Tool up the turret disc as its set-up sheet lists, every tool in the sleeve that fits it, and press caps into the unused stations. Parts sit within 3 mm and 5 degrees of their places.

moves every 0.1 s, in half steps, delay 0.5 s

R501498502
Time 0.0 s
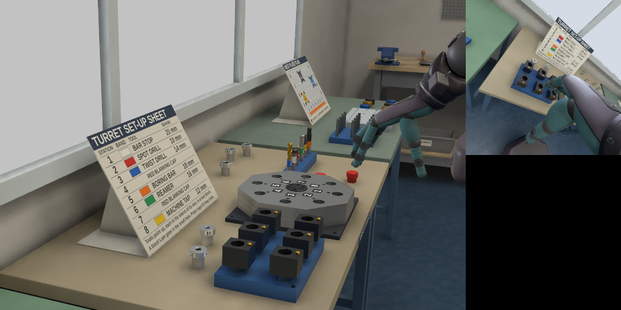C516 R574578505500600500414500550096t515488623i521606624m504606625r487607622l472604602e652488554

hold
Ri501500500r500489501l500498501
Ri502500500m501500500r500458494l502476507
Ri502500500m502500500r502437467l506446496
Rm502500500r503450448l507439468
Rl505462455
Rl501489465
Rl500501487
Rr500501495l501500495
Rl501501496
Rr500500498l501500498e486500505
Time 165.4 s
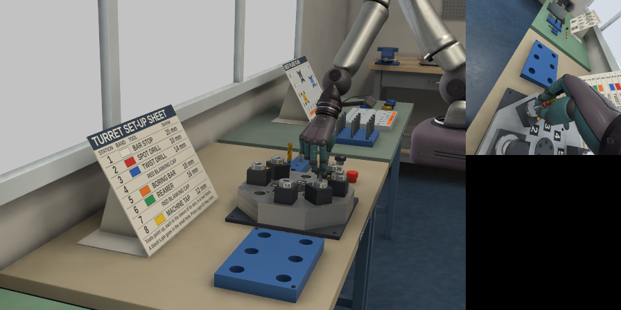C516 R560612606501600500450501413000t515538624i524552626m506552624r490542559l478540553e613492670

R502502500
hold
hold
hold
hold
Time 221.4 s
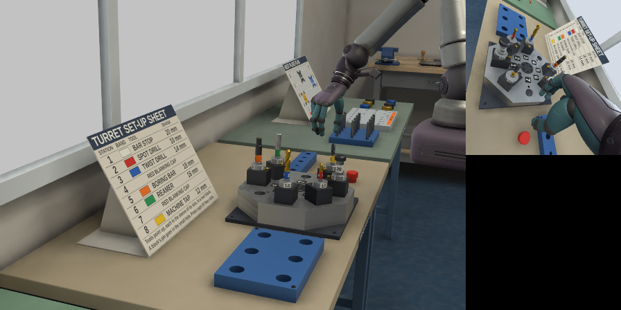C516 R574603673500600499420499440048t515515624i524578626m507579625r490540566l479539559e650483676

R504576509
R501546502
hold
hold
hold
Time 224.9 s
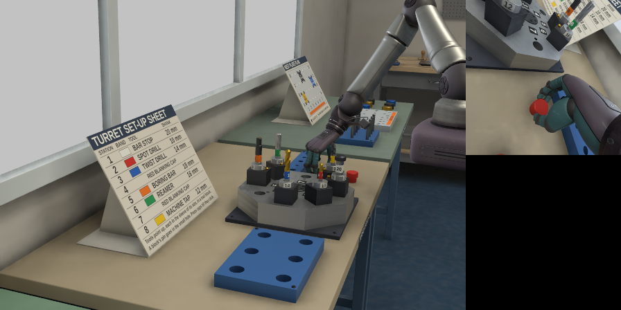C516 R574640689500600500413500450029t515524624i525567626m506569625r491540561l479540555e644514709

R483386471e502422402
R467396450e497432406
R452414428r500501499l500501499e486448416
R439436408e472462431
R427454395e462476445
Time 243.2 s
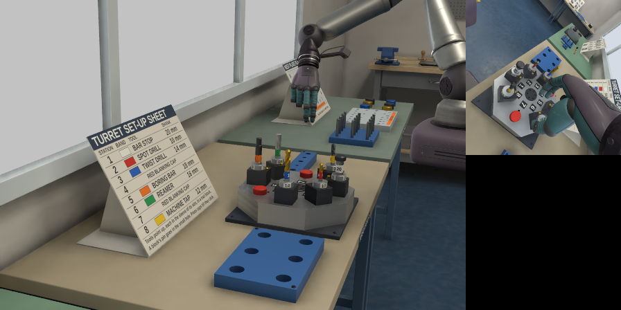C516 R558587657500600500483500402055t515511624i524581625m506581625r490540566l479539559e637493688

hold
hold
hold
hold
hold
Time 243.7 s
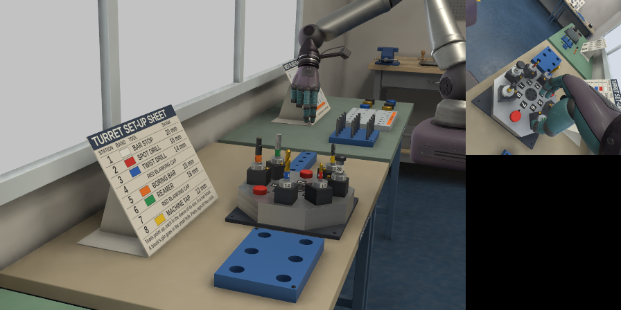C516 R558587657500600500483500402055t515511624i524581625m506581625r490540566l479539560e637493688

hold
hold
hold
hold
hold
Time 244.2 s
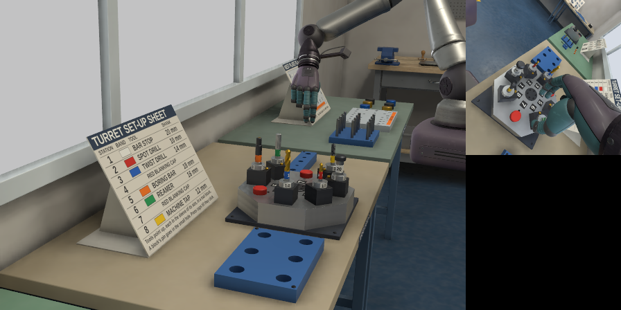C516 R558587657500600500483500402055t515511624i524581625m506581625r490540566l479539560e637493688

done
